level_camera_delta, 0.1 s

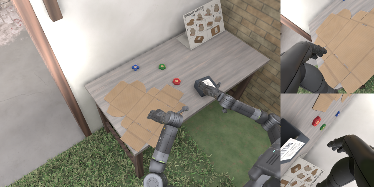R 427 1195 922, 25 22 94, -94 30 18, 96, tips 15 -12 123, 21 106 124, 4 106 125, -13 107 122, -28 104 102. L 77 1139 614, 0 100 0, 60 0 -80, 96, tips 15 12 123, 21 -106 124, 4 -106 125, -13 -107 122, -28 -104 102. Base. Camera 2153, -3 81 58, 100 3 0

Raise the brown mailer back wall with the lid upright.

R497531498458520522500t500500500 L500500500
